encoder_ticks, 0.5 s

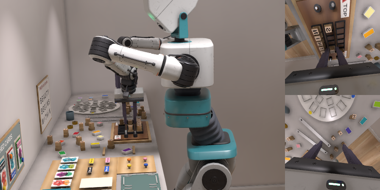R joints 104 82 -95 119 96 -97 -95, 360 -381 944, 0 0 -100, -74 -67 0, 88. L joints 109 6 -113 117 -92 46 30, 307 -95 869, 5 -34 -94, 99 15 0, 31. Torso joints 326. Base. Camera 24 1797 1422, 11 -97 -22, -99 -11 -4
3234,2980,966,3403,3141,946,971,88,3288,2121,762,3384,996,2566,2389,31,326,0,0,2048

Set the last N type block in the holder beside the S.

3234,2980,966,3403,3141,946,971,31,3288,2121,762,3384,996,2566,2389,31,326,0,0,2048
